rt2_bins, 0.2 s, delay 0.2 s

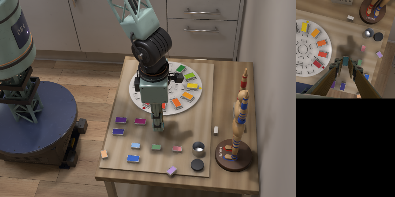R 754 -398 67, 1 0 -100, 9 -100 0, 23. Camera 903 -1215 1129, -14 65 -75, 99 14 -6

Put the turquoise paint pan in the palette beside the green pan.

0 128 169 132 128 128 177 230
